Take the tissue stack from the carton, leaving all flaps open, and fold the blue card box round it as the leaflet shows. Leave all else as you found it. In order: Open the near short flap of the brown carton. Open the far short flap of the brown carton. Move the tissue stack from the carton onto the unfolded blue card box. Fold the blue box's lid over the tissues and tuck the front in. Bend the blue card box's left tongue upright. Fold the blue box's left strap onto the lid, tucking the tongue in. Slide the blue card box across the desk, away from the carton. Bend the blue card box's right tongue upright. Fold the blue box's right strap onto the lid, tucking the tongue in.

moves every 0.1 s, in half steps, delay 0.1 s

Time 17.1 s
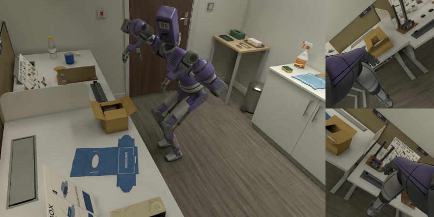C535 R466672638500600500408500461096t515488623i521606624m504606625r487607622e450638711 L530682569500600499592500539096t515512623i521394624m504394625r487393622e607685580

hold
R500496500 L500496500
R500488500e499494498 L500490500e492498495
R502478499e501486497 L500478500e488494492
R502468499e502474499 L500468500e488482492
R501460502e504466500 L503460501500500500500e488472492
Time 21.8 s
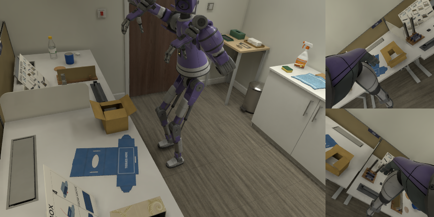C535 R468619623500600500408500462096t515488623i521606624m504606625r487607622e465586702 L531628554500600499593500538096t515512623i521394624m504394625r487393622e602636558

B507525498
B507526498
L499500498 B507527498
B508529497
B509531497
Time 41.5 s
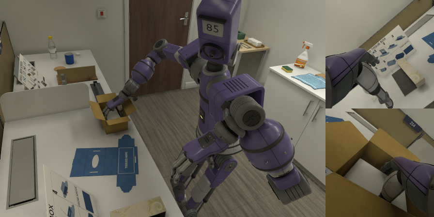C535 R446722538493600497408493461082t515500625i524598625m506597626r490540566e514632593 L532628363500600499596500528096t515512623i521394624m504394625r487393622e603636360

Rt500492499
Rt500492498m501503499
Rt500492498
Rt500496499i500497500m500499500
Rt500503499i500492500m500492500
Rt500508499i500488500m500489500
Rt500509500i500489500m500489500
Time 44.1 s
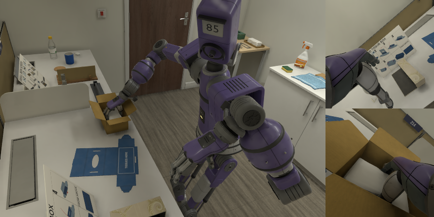C535 R446721538494600497408493461056t515509625i524580626m507580626r490541560e515632593 L532628363500600499596500528096t515512623i521394624m504394625r487393622e603636360

R500426500t500505500m500497499
R502418499r500500502
R502412499
R501410497
R503408486500502500500r500500501
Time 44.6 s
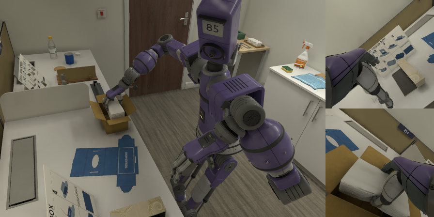C535 R446698538493600497408493461057t514508625i524580626m507580626r490541563e522623598 L532628363500600499596500528096t515512623i521394624m504394625r487393622e603636360

R512418468500504500500
R522448439500508500500
R530478414500512500500t501505500
R534496402500512500500
R536504401500512500500r500500501e426518455
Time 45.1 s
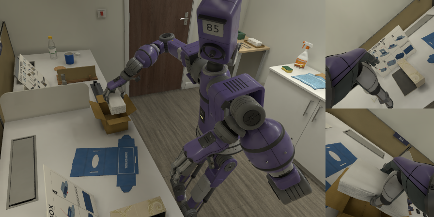C535 R451683525493600498406493467057t515508625i524580626m507580625r490541564e519623596 L532628363500600499596500528096t515512623i521394624m504394625r487393622e603636360

R537506399500514500500
R534504402500514500500
R536508401499512498500
R538508401500512500500
R538514401500512500500
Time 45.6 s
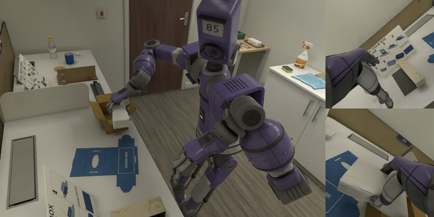C535 R460685498493600498403493479058t515508625i524580626m507580625r490541565e497630580 L532628363500600499596500528096t515512623i521394624m504394625r487393622e603636360

R535526404500512500500e437540387
R530544414500510500500e454542393
R528558426500506500500e474548405
R523572442500504500500e493552428
R518580455e503550445
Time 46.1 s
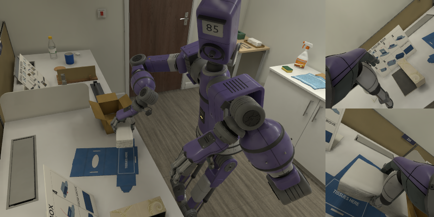C535 R469694474493600499401493488058t515507625i524580626m507580625r490541565e483643552 L532628363500600499596500528096t515512623i521394624m504394625r487393622e603636360

R515578465e508546459
R511568472e510538469
R508548480
R506532487
R504516494
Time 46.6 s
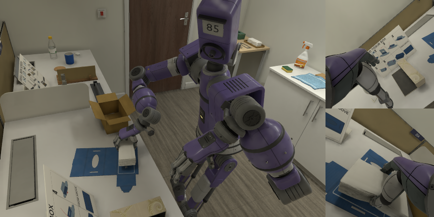C535 R473713465493600499401493489058t515507625i524580626m507580625r490541565e484654541 L532628363500600499596500528096t515512623i521394624m504394625r487393622e603636360

R499504498
hold
hold
R501510502
R500522500500502500500
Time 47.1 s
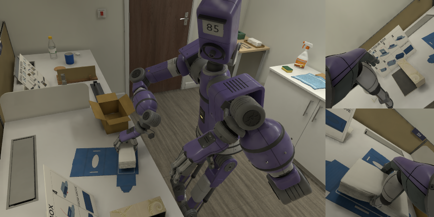C535 R473715464493600499401493489058t515507625i524580626m507580625r490541565e485655540 L532628363500600499596500528096t515512623i521394624m504394625r487393622e603636360

R500530500500504500500
R500530500500504500500
R500528500
R500524500500502500500
hold
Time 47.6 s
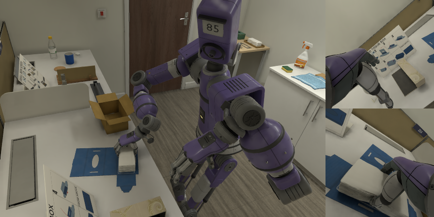C535 R473723464493600500401493492058t515507625i524580626m507580625r490541565e487659539 L532628363500600499596500528096t515512623i521394624m504394625r487393622e603636360

R500502500e497496497
hold
hold
R500500500i500498500m499498500
Rt500500501i500504501m499504501
Rt500490501i500515502m500515501r500500501
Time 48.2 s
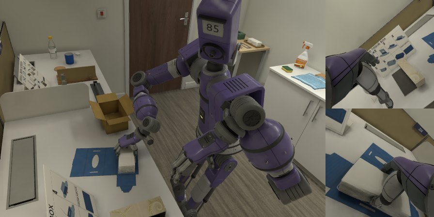C535 R473724464493600500401493492058t515507625i524580626m507580625r490541565e487659538 L532628363500600499596500528096t515512623i521394624m504394625r487393622e603636360

Rt500484499i500519500m500522499
Rt500485498i500518497m500520498
Rm500511498
Rt500496499i500506498m500503500
Ri500504499
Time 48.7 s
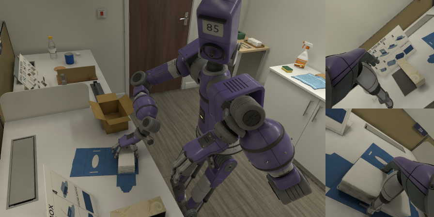C535 R473724464493600499401493492096t515490624i524600626m506605625r490541566e487659538 L532628363500600499596500528096t515512623i521394624m504394625r487393622e603636360

Rt500501500
hold
hold
hold
hold
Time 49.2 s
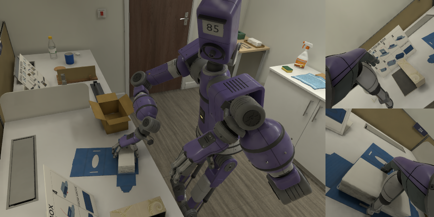C535 R473724464493600500401493492096t515490623i524604625m506604625r490541566e487659538 L532628363500600499596500528096t515512623i521394624m504394625r487393622e603636360

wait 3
R500498500
R500488500
R500476500
R499466498
R500460500
R500454500
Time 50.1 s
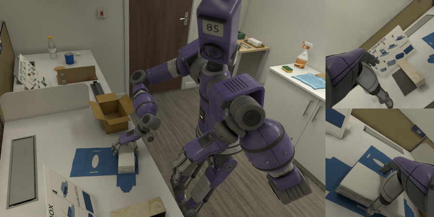C535 R473718464493600499401493492096t515490623i524604625m506604626r490541566e486657539 L532628363500600499596500528096t515512623i521394624m504394625r487393622e603636360

R496448501e485472501
R480446503501500497500
R459448504500498496500
R447464507500496496500
R443480508501496497500
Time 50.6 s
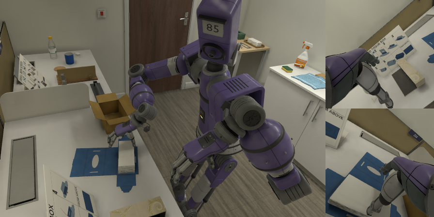C535 R467705465495600499401495491096t515490623i524604625m506604626r490541566e482650541 L532628363500600499596500528096t515512623i521394624m504394625r487393622e603636360

R455490506499498498500
R468494505499498498500
R484498504
hold
hold
